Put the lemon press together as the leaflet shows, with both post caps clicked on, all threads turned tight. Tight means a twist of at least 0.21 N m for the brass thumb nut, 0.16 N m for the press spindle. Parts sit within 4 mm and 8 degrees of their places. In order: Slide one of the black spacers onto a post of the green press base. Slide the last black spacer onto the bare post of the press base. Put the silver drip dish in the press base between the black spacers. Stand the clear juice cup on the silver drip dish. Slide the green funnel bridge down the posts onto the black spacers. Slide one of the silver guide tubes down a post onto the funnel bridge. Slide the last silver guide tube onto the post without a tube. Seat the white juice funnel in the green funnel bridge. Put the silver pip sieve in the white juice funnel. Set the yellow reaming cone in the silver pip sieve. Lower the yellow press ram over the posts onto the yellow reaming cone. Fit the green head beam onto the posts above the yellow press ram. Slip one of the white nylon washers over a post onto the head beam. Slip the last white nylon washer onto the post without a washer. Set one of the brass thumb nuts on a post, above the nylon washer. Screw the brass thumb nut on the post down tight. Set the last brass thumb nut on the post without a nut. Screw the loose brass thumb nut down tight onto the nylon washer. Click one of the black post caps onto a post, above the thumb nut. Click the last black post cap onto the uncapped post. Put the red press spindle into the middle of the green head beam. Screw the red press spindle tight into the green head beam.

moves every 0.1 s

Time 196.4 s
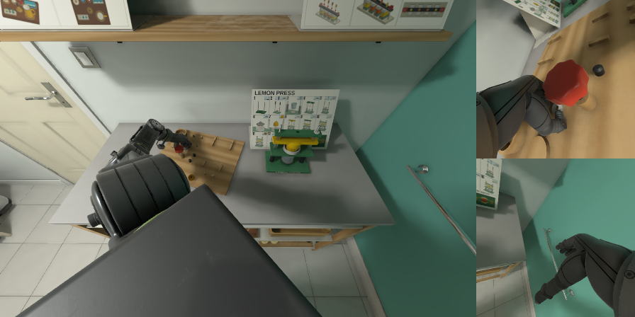C552 R625562266500600500575500567081t513490603i518589604m503590605r489590602l476588586e606520174 L427662393500600499411500454009t514477591i515448593m505464562r492466555l483467550e421592318 E548552

L500500498t500497499i501504498m500500499r500500499l500500499
Lt500496498i501504497m500500497r500500497l500500498
L500501499t500495499i501505498
Lm500500497l500500498
Lm500500497r500500498l500500498
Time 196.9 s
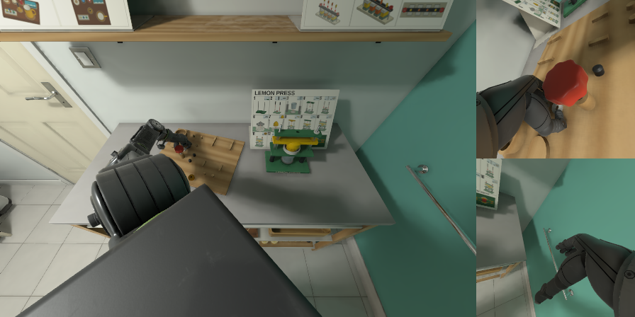C552 R625562266500600500575500567081t513490603i518589604m503590605r489590602l476588586e606520175 L427662393500600500411500454009t514477591i515447592m505464559r492466553l482467548e422592318 E548552

Li501506497r500500498
hold
Lm500500498r500500498l500499498
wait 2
L499496498501499500500m500499499r499499499l500499499
L500490498
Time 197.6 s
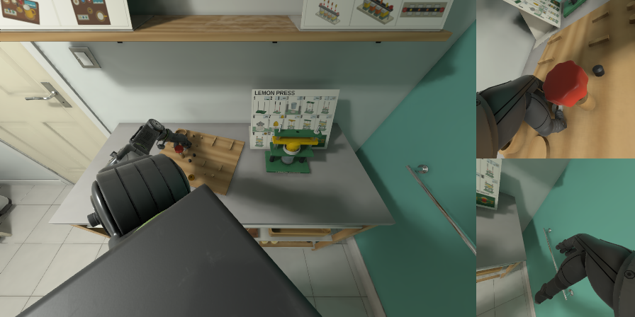C552 R625562266500600500575500567081t513490603i518589604m503590605r489590602l476588586e606520174 L427661392500600500412500453009t514477591i515447592m505463555r492466549l482466544e421592317 E548552

L501478499
L503466500
L508453503r500499499
L515444506
L526442510
